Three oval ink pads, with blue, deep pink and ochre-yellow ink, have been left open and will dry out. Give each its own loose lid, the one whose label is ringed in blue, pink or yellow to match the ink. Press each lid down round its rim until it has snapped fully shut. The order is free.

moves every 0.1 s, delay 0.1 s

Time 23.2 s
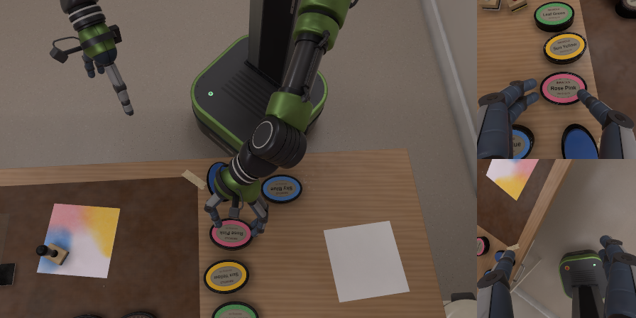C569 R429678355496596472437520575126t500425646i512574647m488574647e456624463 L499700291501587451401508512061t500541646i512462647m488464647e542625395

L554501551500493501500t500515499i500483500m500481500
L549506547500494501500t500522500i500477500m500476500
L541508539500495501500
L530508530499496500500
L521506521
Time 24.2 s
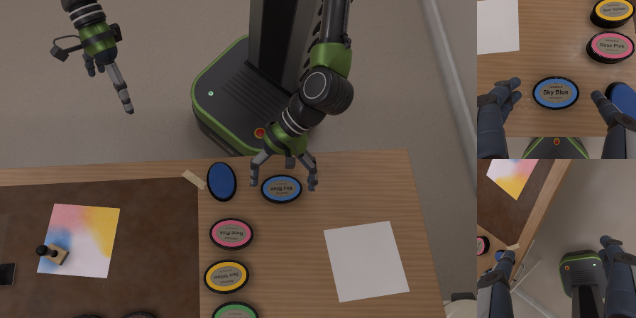C569 R429678355496596472437520575126t500425646i512574647m488574647e456624463 L521703311504587451400506503109t500563646i512438647m488437647e547625419

L501509501
L501519501
L500525501
L500524501
L500518501
L500513501
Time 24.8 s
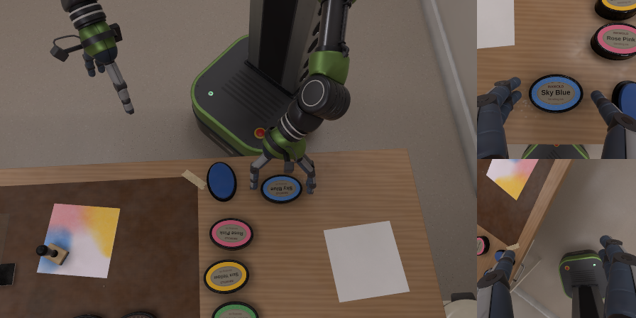C569 R429678355496596472437520575126t500425646i512574647m488574647e456624463 L521711311504587451400506503109t500563646i512438647m488437647e547625416

hold
L500503501
hold
Lt500497500i500503500m500503500
Lt500489500i500511500m500511500
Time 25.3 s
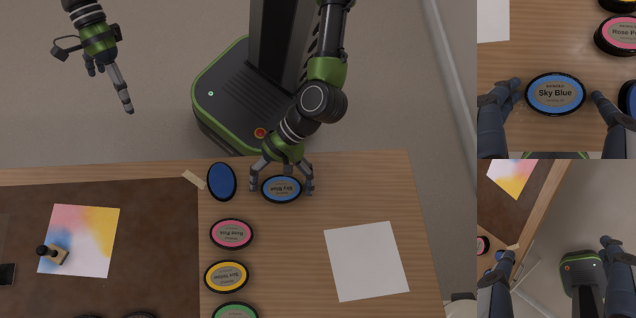C569 R429678355496596472437520575126t500425646i512574647m488574647e456624463 L521713311504587451400506503108t500563646i512438647m488438647e547625415

hold
Lt500488500i500511500m500511500
Lt500496500i500502500m500502500
Lt500486501i500508501m500510501
Lt500476500i500515500m500519500
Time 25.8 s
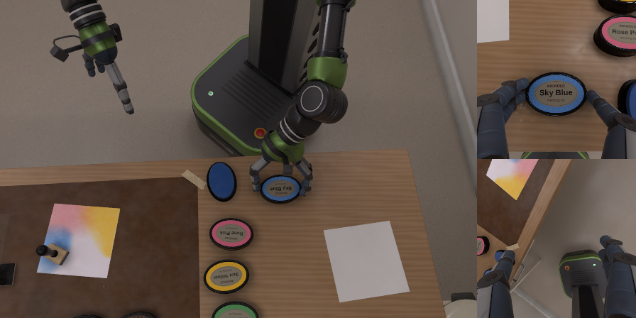C569 R429678355496596472437520575126t500425646i512574647m488574647e456624463 L521713311503587451400505503089t500554645i512450647m488446647e547625415

Lt500472499i500518500m500523500
Lt500471497i500517498m500529498
Lm500530498
hold
hold
L501492501
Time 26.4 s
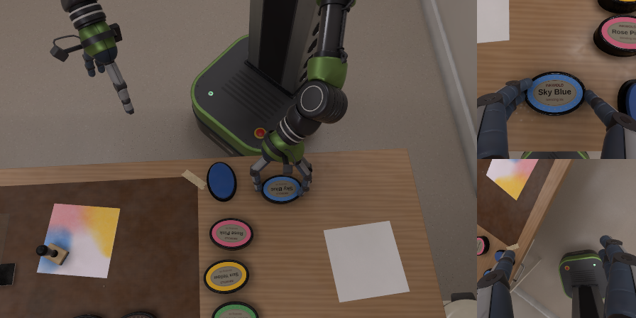C569 R429678355496596472437520575126t500425646i512574647m488574647e456624463 L521713311503587451400506503083t500551646i512455648m488446647e547625415

L500484501500502500500
L495476501500513501500
L489474502500525502500
L481478502500535503500
L475485502500539503500
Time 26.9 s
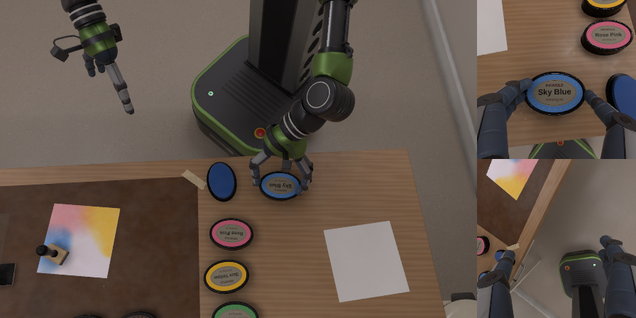C569 R429678355496596472437520575126t500425646i512574647m488574647e456624463 L518706312492587451403504523083t500551646i512455648m488446647e546625415

L471492503501541503500
L468496503501541503500
L468498503502541503500
L467499502502541503500
L467499502503541503500
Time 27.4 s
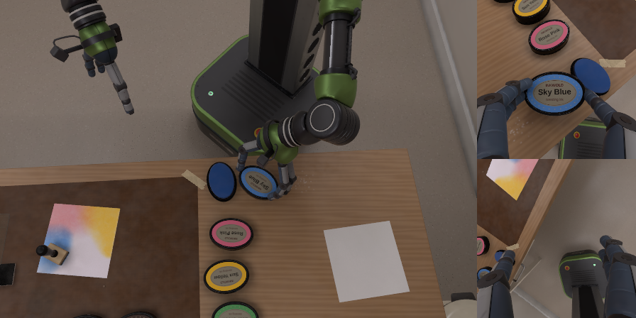C569 R429678355496596472437520575126t500425646i512574647m488574647e456624463 L505704313465587464430501571083t500551646i512455648m488446647e545626401

L467499502503541502500
L467500502503541502500
L468501502503540502500
L472502502503534501500
L478503502502526501500
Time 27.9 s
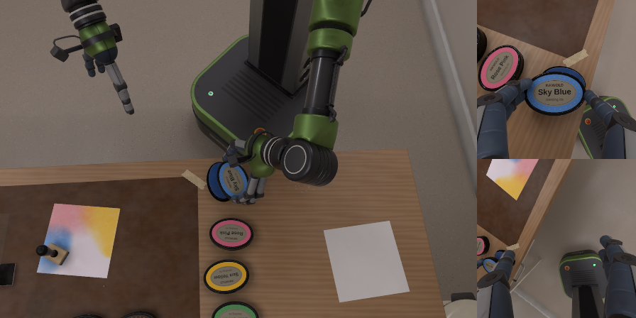C569 R429678355496596472437520575126t500425646i512574647m488574647e456624463 L493704314450586489473497596083t500551646i512455648m488446647e541623383

L486505502501515500500
L493506502
L497505502
hold
hold
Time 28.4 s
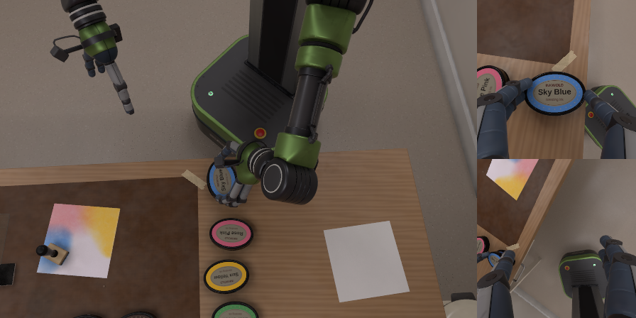C569 R429678355496596472437520575126t500425646i512574647m488574647e456624463 L488707314449586499490495599083t500551646i512455648m488446647e537620372

hold
L500502501500500502500
L500505502499500504500
L500506502
L500505503
L499503504
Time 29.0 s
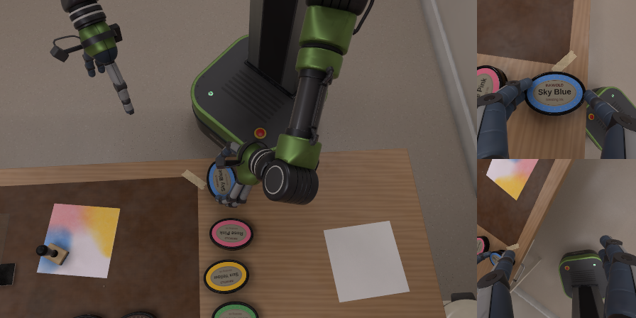C569 R429678355496596472437520575126t500425646i512574647m488574647e456624463 L488708314446584499490496599083t500551646i512455648m488446647e537619371

L499501506499500500500
L499501506497500500500
L499502506494500499500
L500504505491500498500
L500505504490500498500
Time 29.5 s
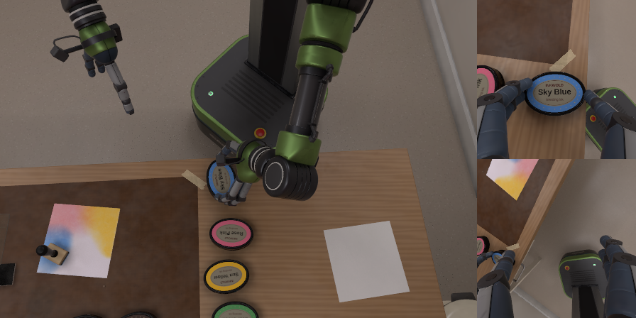C569 R429678355496596472437520575126t500425646i512574647m488574647e456624463 L487709316446584496490498600083t500551646i512455648m488446647e538620373

L500504503
L500504502
hold
hold
hold
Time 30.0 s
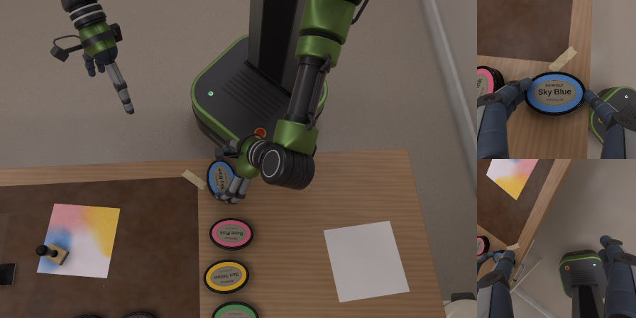C569 R429678355496596472437520575126t500425646i512574647m488574647e456624463 L487711316448585489491507599083t500551646i512455648m488446647e538622378

hold
L500500500t500487499i500508499m500515500
Lt500501500i500501500m500500501
Lt500502500i500498500m500499500
L501498499t500502500i500497500m500498500
L501491500t500503500i500495500m500497500
L500484500t500499500i500498500m500501500
